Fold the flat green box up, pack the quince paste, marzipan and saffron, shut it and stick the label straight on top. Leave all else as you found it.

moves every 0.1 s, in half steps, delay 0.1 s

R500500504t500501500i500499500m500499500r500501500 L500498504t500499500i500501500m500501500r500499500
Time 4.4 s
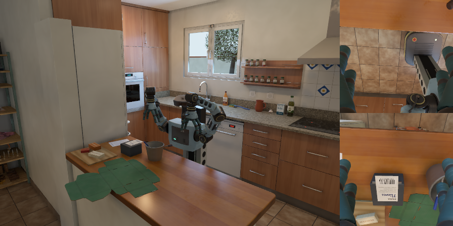C513 R463610679500600500574500433112t519434631i519566631m481566631r481434631e462593746 L535613618500600500426500567112t519566631i519434631m481434631r481566631e588595658

R500496504t500512500i500488500m500488500r500512500 L500496504t500488500i500512500m500512500r500488500
R500492504e517494497 L500492504
R501490503t500511500i500489500m500489500r500511500e521494497 L501490503t500489500i500511500m500511500r500489500e492492507
R501492503t500509499i500490499m500490499r500510499e519494498 Lt500489500i500511500m500511500r500489500
Rt500508500i500488501m500488501r500512501 Lt500489500i500511500m500511500r500489500
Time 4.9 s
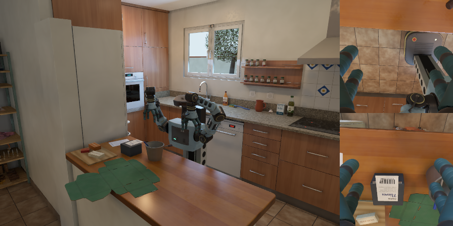C513 R463610679500600500574500433091t519447631i519554632m481554632r481446632e464592746 L535612618500600500426500567091t519554631i519446631m481446631r481554631e587594659

Rt500504500i500497500m500497500r500503500 L498498504t500489500i500511500m500511500r500489500
Rt500508500i500488500m500488500r500512500 Lt500489500i500511500m500511500r500489500
Rt500499500i500501499m500501499r500499499 Lt500489500i500511500m500511500r500489500
Ri500502499m500502499r500498499 Lt500489500i500511500m500511500r500489500
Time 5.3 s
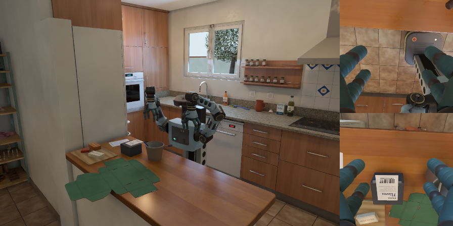C513 R463609679500600500574500433073t519455631i519544632m481544632r481456632e465592746 L535612618500600500426500567065t519540631i519458631m481458631r481542631e587594659

Lt500488500i500511500m500511500r500489500
Lt500488500i500512500m500512500r500488500
R499500506 L501496507t500494500i500511500m500511500r500489500
Lt500496499i500506499m500506499r500494499
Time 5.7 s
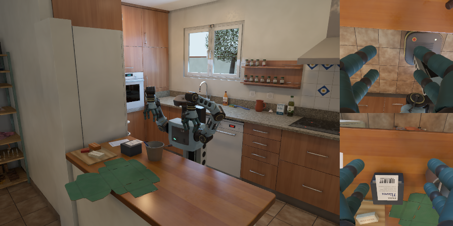C513 R463609679500600500574500433079t519452631i519547631m481547631r481453631e465592746 L535612618500600500426500567042t519528632i519469632m481469632r481531632e587594659

R499498506 Lt500498499
Lt500494498i500507498m500507498r500493498
R500498504 Lt500501500i500501500m500501500r500499500
Lt500497500i500506499m500506499r500494499
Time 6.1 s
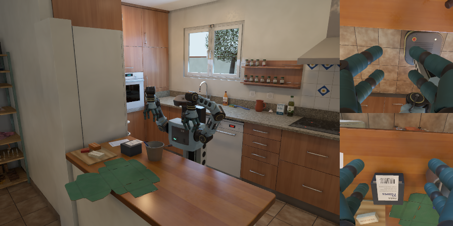C513 R463609679500600500574500433080t519452631i519548631m481548631r481452631e464592746 L535612618500600500426500567031t519523630i519476631m481476631r481524631e587594660

Lt500502501i500499501m500499501r500501501
hold
R500496504 L500496504
R500490504e501490498 L500488504e500490500
R500480504e501480498 L500478504e500480500
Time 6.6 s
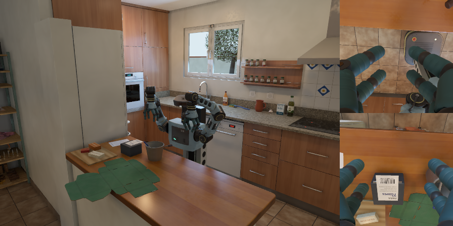C513 R463609679500600500574500433080t519452631i519548631m481548631r481452631e464592746 L535612618500600500426500567029t519523631i519477631m481477631r481523631e587594660

R501470503e500468500 L499468502e500468500
R500460504e498460499 L499460502e500460500
R498450504e499452497 L499450502e498452499
R498440504e501448494 L500440504e498446499
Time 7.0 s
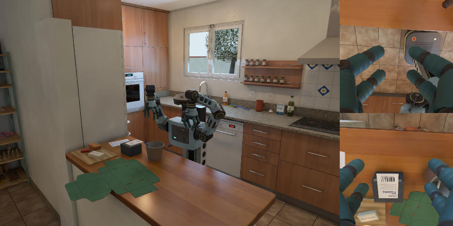C513 R463605679500600500574500433080t519452631i519548631m481548631r481452631e465588746 L535608618500600500426500567029t519523631i519477631m481477631r481523631e587590660

R499432502e507444490 L500430504e493440501
R501430503e513440491 L500428504e493438501
R501432503e513438495 L500430504e493438501
R500436504e504440497 L501436503e498440499
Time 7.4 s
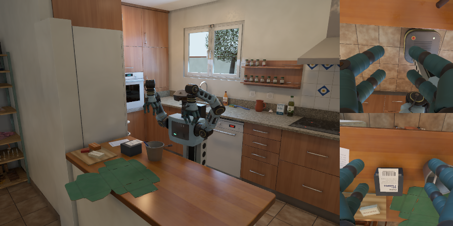C513 R463594679500600500574500433080t519452631i519548631m481548631r481452631e466577745 L535597618500600500426500567029t519523631i519477631m481477631r481523631e586579660

R500436504e505440498 L501436503e498440499
R500438504e503440499 L499438502e498440499
R500438504e505440498 L498438504e498440499
R500440504e496442498 L500440504e501442498
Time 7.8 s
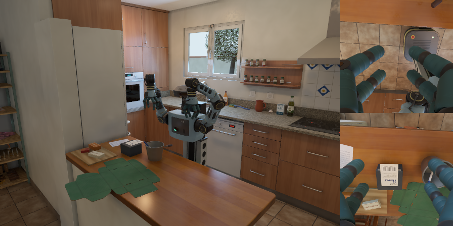C513 R463585679500600500574500433080t519452631i519548631m481548631r481452631e467569745 L535588618500600500426500567029t519523631i519477631m481477631r481523631e586571660

R500440504e496442498 L500440504e501442498
R500438504e501440498 L500438504e498440499
R500440504e496442498 L500438504e498440499
R500438504e504440497 L500436504e498440499
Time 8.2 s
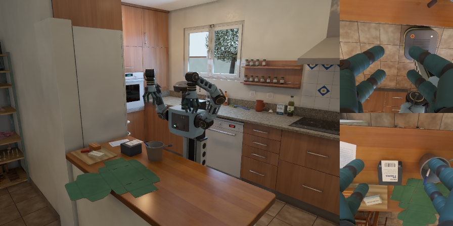C513 R463576679500600500574500433080t519452631i519548631m481548631r481452631e466560745 L535579618500600500426500567029t519523631i519477631m481477631r481523631e586562660

R500440504e496442498 L501438503e501440498
R500438504e501440498 L501438503e498440499
R501440503e496442498 L501440503e499442497
R499438502e501442498 L498438504e498440499
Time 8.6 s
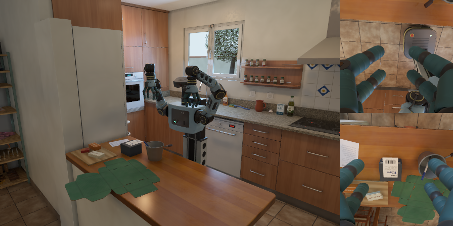C513 R463565679500600500574500433080t519452631i519548631m481548631r481452631e466548745 L535568618500600500426500567029t519523631i519477631m481477631r481523631e586550660

R498438504e502440496 L498436504e498440499
R500436504e505438498 L498436504e497438501
R500440504e496442498 L500438504e501440498
R500440504e496442498 L500440504e501440498
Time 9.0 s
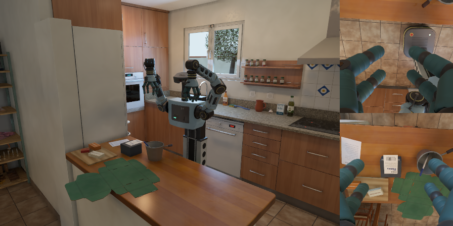C513 R463556679500600500574500433080t519452631i519548631m481548631r481452631e467539745 L535559618500600500426500567029t519523631i519477631m481477631r481523631e586541660

R500442504e495442497 L500440504e501442498
R500440504e496442498 L500440504e500442500
R500438504e504442497 L500438504e498440499
R500440504e497442496 L500438504e498440499
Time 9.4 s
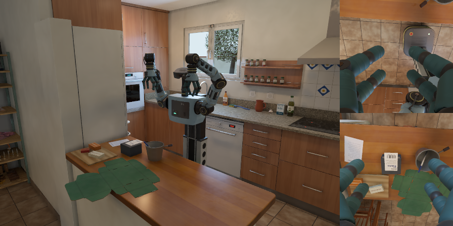C513 R463548679500600500574500433080t519452631i519548631m481548631r481452631e466532745 L535551618500600500426500567029t519523631i519477631m481477631r481523631e586534660

R500438504e504440497 L500436504e498440499
R500440504e496442498 L500438504e498440499
R500440504e499442497 L500438504e498440499
R500440504e499442497 L500440504e498442499
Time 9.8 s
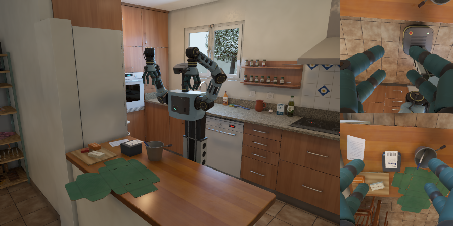C513 R463537679500600500574500433080t519452631i519548631m481548631r481452631e466520745 L535540618500600500426500567029t519523631i519477631m481477631r481523631e586522660

R500440504e499442497 L500440504e498442499
R500444504e490444498 L500442504e501442498
R500450504e488444503 L500448504e505444498
R500460504e489450506 L500458504e505450498
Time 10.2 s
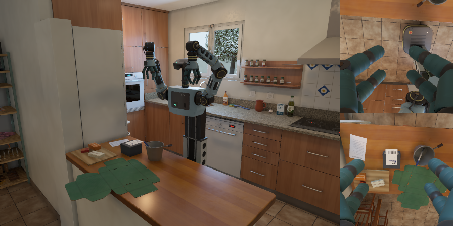C513 R463529679500600500574500433080t519452631i519548631m481548631r481452631e466513745 L535532618500600500426500567029t519523631i519477631m481477631r481523631e586515660

R498468504e494462504 L498468504e505464498
R500480504 L498480504e501478498
hold
hold
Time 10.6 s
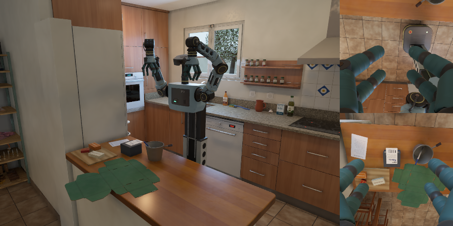C513 R463524679500600500574500433080t519452631i519548631m481548631r481452631e465506746 L535526618500600500426500567029t519523631i519477631m481477631r481523631e588508659

L500496504
hold
hold
B500501500
B500504500
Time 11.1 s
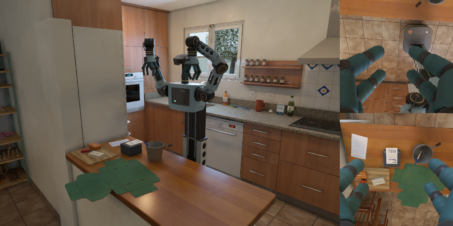C513 R463523679500600500574500433080t519452631i519548631m481548631r481452631e465506746 L535526618500600500426500567029t519523631i519477631m481477631r481523631e588508659

B500509499
B501515499
L505500498499500502500 B501521499
B501527499
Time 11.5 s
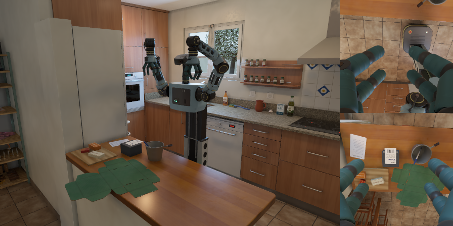C513 R466523676500600500574500433080t519452631i519548631m481548631r481452631e468506743 L537526615501600500426500568029t519523631i519477631m481477631r481523631e591508656

B501532498
B502536498
R504498502 B502540497
B502545497
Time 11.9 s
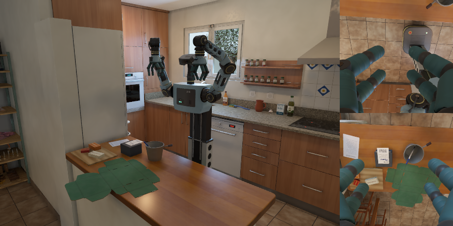C513 R477523666500600500573500432080t519452631i519548631m481548631r481452631e479506733 L548526605500600500427500568029t519523631i519477631m481477631r481523631e601508645

B502549497
B502553497
B502556497
B502559497
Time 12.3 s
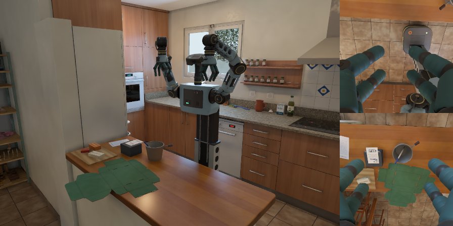C513 R489523654500600500573500432080t519452631i519548631m481548631r481452631e489506723 L559526592500600500427500569029t519523631i519477631m481477631r481523631e611508634

B502561497
B503563496
B503565496
B503567496
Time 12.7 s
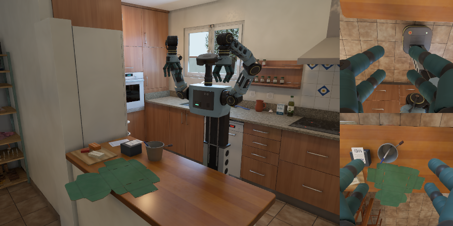C513 R506523636500600500572500431080t519452631i519548631m481548631r481452631e507506706 L576526574500600500428500569029t519523631i519477631m481477631r481523631e628508616

B502567496
B503567496
B503567496
B503566496
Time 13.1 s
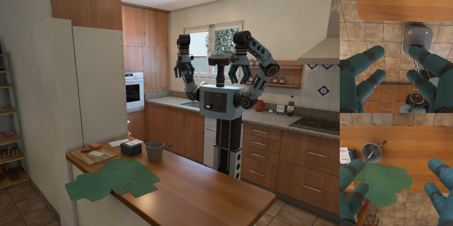C513 R527523615500600500571500430080t519452631i519548631m481548631r481452631e531506682 L596526551500600500429500570029t519523631i519477631m481477631r481523631e650508590

B502565496
B502563496
B502561496
B503558497
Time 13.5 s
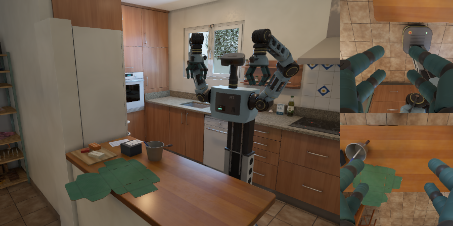C513 R544523597500600500571500429080t519452631i519548631m481548631r481452631e549506664 L612526532500600500430500571029t519523631i519477631m481477631r481523631e667508571

B503555497
B502552497
B502549497
B502545497
